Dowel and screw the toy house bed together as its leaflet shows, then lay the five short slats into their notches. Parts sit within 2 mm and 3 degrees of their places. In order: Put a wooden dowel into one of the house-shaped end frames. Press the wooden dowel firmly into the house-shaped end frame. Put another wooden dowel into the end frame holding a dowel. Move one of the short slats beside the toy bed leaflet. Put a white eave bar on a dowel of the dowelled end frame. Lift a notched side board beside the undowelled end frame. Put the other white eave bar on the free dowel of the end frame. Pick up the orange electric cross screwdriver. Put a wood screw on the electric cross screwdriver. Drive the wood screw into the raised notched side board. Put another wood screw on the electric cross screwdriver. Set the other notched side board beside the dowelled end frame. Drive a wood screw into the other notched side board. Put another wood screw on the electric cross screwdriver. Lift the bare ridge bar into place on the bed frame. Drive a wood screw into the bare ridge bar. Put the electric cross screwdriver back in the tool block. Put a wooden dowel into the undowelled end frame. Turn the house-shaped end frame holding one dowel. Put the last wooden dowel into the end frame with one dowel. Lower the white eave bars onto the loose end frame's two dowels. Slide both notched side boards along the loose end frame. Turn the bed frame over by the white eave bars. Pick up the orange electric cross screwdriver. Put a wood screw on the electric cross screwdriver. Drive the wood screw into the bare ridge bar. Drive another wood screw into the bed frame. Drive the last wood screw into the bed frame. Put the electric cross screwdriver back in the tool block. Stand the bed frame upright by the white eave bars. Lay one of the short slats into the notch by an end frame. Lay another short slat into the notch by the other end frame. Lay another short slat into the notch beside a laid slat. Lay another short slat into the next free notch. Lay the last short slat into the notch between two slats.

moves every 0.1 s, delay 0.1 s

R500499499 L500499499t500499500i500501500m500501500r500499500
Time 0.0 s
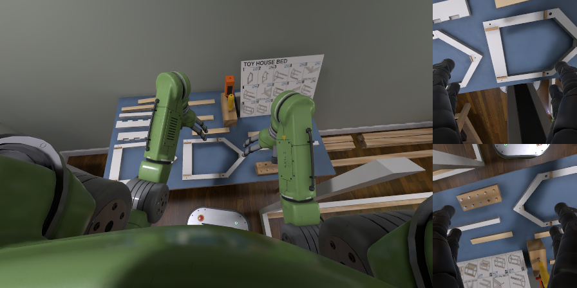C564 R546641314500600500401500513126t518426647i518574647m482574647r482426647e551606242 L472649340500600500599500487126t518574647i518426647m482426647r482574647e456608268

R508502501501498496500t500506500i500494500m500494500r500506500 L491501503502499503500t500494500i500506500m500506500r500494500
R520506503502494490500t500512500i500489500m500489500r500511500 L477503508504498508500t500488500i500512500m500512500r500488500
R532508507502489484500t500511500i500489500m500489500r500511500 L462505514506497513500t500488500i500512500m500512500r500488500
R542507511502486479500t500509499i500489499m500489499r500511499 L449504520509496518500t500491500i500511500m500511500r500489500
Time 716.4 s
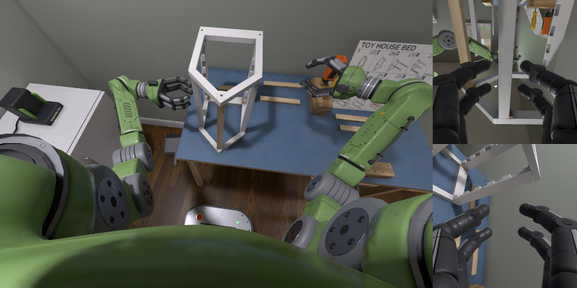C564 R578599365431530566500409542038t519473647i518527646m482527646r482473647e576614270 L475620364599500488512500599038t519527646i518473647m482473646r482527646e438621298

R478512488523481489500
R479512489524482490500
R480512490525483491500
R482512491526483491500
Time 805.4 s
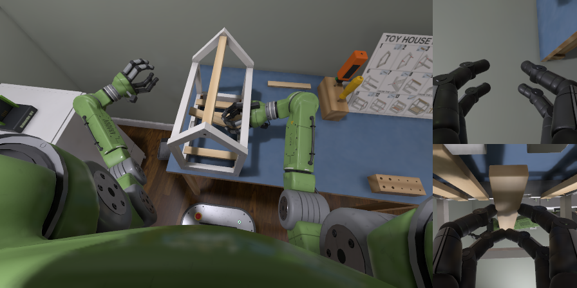C564 R511630343411545511488499401024t518484647i518524646m482506643r482495642e555611260 L436619392574500567500600500040t518528646i518472646m482472647r482528647e433624286

R502505500500500494500
R497511500499500489500
R495513500498500488500
R496511499498500489500t500517493i501474491m500488494r500512494
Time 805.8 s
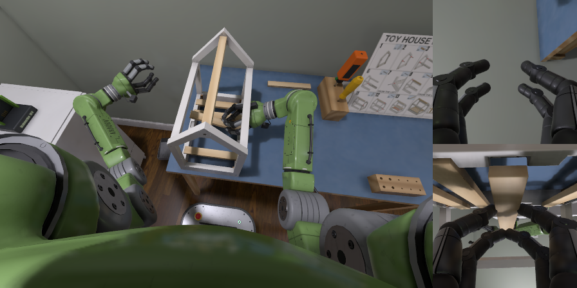C564 R511634343417554510487499401024t518483647i518524646m482506643r482495642e554611261 L436619392574500567500600500040t518528646i518472646m482472647r482528647e433624286

R500508499499500492500t500520491i501470488m500484492r500515492
R503505499500500494500t500514494i501479493m500492496r500508496
R502504499500500496500i501479493r500507497
R500503499499500497500i501479493
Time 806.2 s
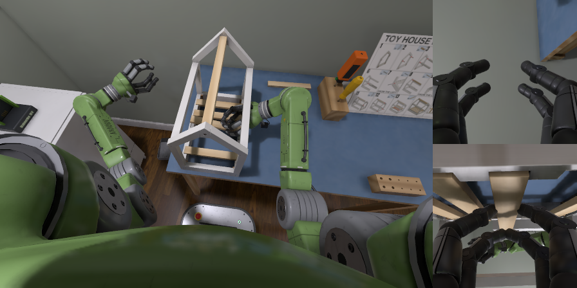C564 R511637343424564510487499401024t518484647i518524646m482507643r482495642e553611261 L436619392574500567500600500040t518528646i518472646m482472647r482528647e433624286

R500504499t500517493i501475490m500488494r500511494
R501504499500500499500t500514494i501479492m500492496r500507496
R501504499i501479493
R501504499t500515494i501477492m500490496r500509496
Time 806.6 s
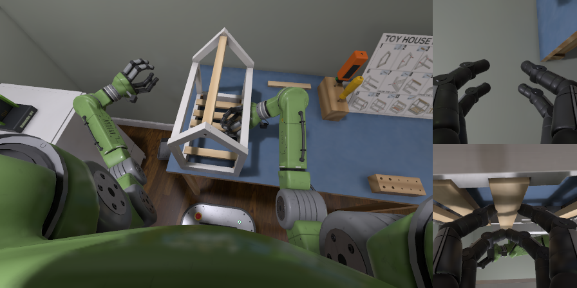C564 R511639343425566509487499401024t518484647i518524646m482507643r482495642e553611261 L436619392574500567500600499040t518528646i518472646m482472647r482528647e433624286

R501503499t500518492i501472489m500486493r500513493
Rt500514494i501478492m500491496r500508496
Rt500517493i501474490m500488494r500512494
Rt500520491i501470488m500484492r500515492
R501499499t500523489i501466485m500481489r500519489
Ri501466485
Ri501466485
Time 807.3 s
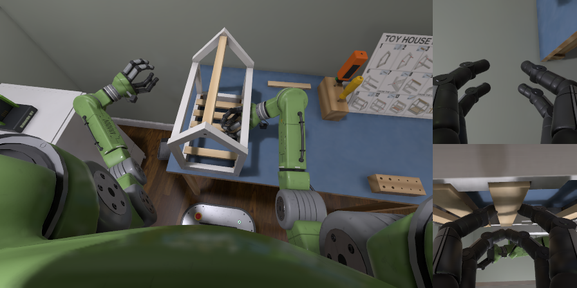C564 R511640343425566509487499401024t518484646i518524646m482506643r482495642e553611261 L436619392574500567500600499040t518528646i518472646m482472647r482528647e433624286

Ri501466485
R501500499t500519491i501471488m500484491r500516491
Rt500508497i500487497m500493497r500507497
Rt500499500i500500501m500501500r500499500
Rt500499500i500501500m500502500r500498500
Rt500498500i500501500m500503500r500497500
Rt500498500i500502499r500497500
Rt500496499i500504499m500505500r500495500
Rt500493499i500508499m500513502r500486502
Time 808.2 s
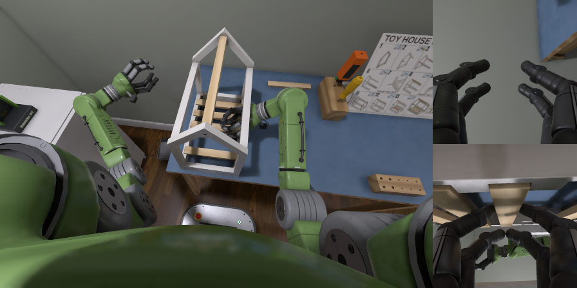C564 R511640343425566509487499401029t518481647i518526647m482509643r482492643e553611261 L436619392574500567500600500040t518528646i518472646m482472647r482528647e433624286

Rt500494500i500506500m500514503r500486503
Ri500502500m500512503r500488503
Ri500498500m500507502r500493502
R500496499i500496500m500504501r500496501
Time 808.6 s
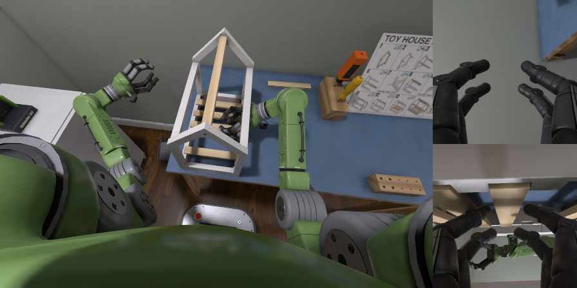C564 R511640343425566509487499401042t518474646i518532646m482522646r482479645e553611261 L436619392574500567500600500040t518528646i518472646m482472647r482528647e433624286

R501492499i500495500
R503490498i500495500
R506489498
R512490497
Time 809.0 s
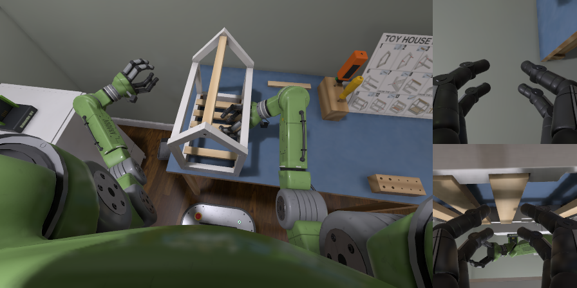C564 R511637343425566509487499401037t518474647i518527646m482525646r482475646e553610261 L436619392574500567500600500040t518528646i518472646m482472647r482528647e433624286

R519493496r500499500
R528496495
R534496495
R526498496
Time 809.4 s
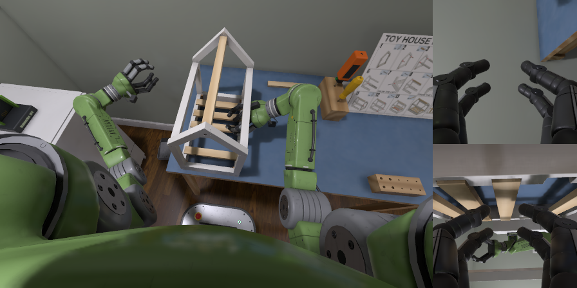C564 R521634342425566509487499401036t518474647i518526646m482525647r482474646e556608261 L436619392574500567500600500040t518528646i518472646m482472647r482528647e433624286

hold
hold
hold
R514499497500501499500
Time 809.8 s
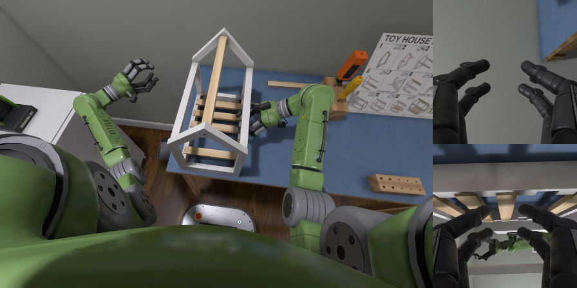C564 R525634341425566509487499401036t518474647i518526646m482525647r482474646e556607261 L436619392574500567500600500040t518528646i518472646m482472647r482528647e433624286

R529497497499503498500
R534487509497510495500e507499509 Le500499501
R532476524494518491500e508495518
R528471535493521489500
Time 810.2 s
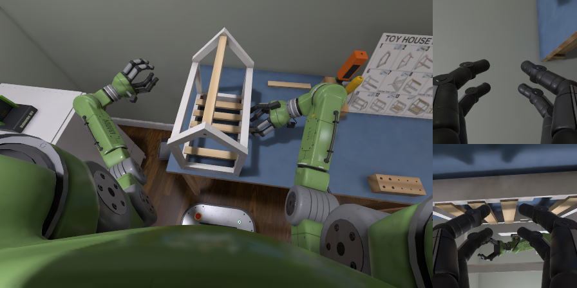C564 R535632342428568513480497402036t518474647i518526646m482525647r482474646e558606262 L436618392574500567500600500040t518528646i518472646m482472647r482528647e433624286

R524472542493522488500
R522477546493523487500
R521484548493524487500
R522499544493525487500
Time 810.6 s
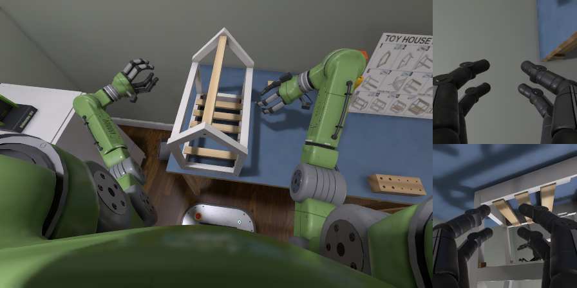C564 R547621360447581524449493414036t518474647i518526646m482526647r482474646e561599276 L436619392574500567500600499040t518528646i518472646m482472647r482528647e433623286

R523514537494525487500
R520529520495521488500
R517538504496516490500
R512538493498511493500
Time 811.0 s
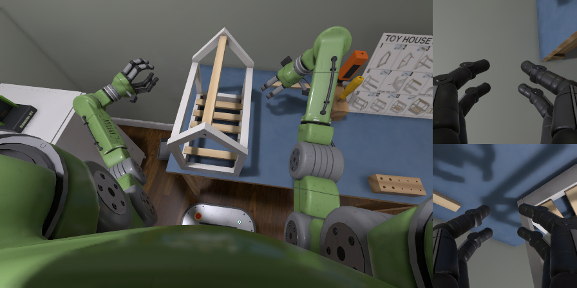C564 R557627375472592528423496437036t518474647i518526646m482526647r482474646e561597286 L436619392574500567500600499040t518528646i518472646m482472647r482528647e433623285

R509531489499507496500
R505518492
hold
hold
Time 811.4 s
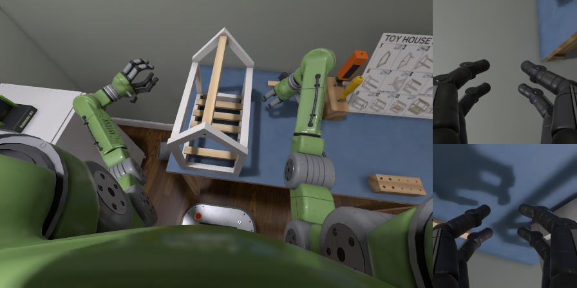C564 R561639373481594528416499446036t518474647i518526646m482526647r482474646e559603282 L436618392574500567500600500040t518528646i518472646m482472647r482528647e433623286

R500500499
B500499500
B497492500
B492478500
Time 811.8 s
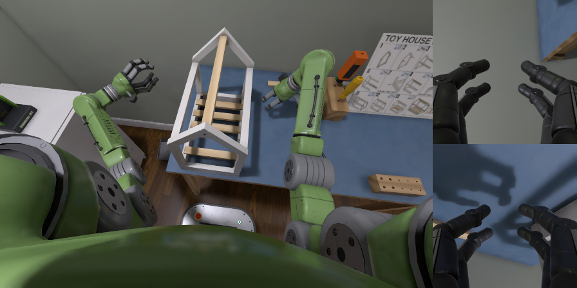C564 R561640373481594528416500446036t518474647i518526646m482526647r482474646e561604282 L436619392574500567500600499040t518528646i518472646m482472647r482528647e434623285

B487463500
B483454500
B482451500
B483454500
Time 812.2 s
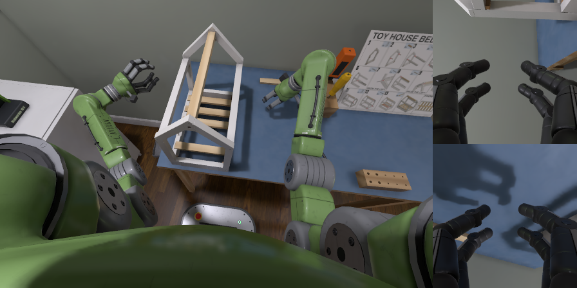C564 R562640372482594528416500446036t518474647i518526646m482526647r482474646e561604281 L437618391574500567500600500040t518528646i518472646m482472647r482528647e434623285

B487463500
B492477500
R496499501500501499500
hold
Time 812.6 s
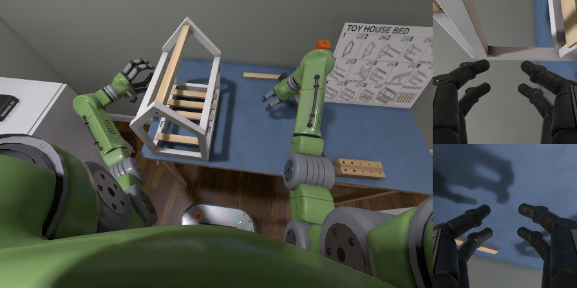C564 R560640373481594529416499446036t518474647i518526646m482526647r482474646e557604283 L435618392574501567500600500040t518528646i518472646m482472647r482528647e431623287

hold
hold
hold
hold
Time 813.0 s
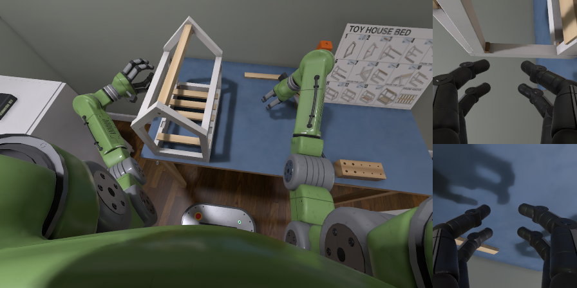C564 R562640372482594529415500447036t518474647i518526646m482526647r482474646e560604282 L437619392574500567500600499040t518528646i518472646m482472647r482528647e434623285

hold
hold
hold
hold
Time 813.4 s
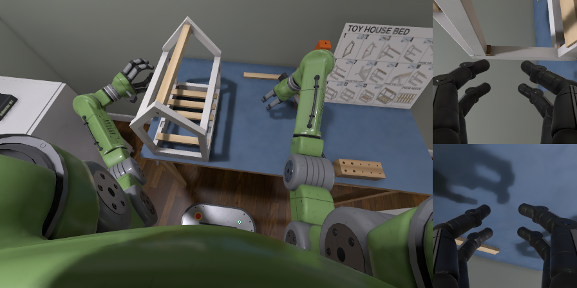C564 R561640373482594529415500447036t518474647i518526646m482526647r482474646e559604282 L436619392574500567500600500040t518528646i518472646m482472647r482528647e433623286

R501498513502502500500t500496500i500504500m500504500r500496500
R502497529504505501500
R502495542506507502500m500504500
R501493551507509502500
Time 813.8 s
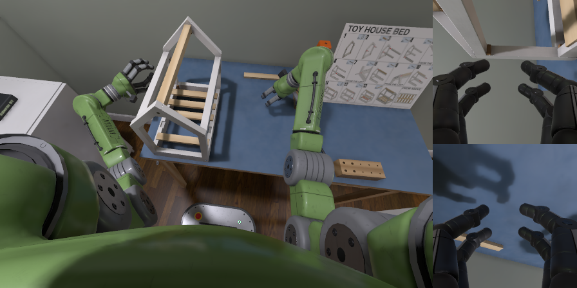C564 R562639379482593532414501450041t518471647i518528646m482528647r482472646e560603286 L436618392574500567500600500040t518528646i518472646m482472647r482528647e433623286

R501490555509510502500
R502488556511512502500
R502488556512514502500
R501490555513515502500
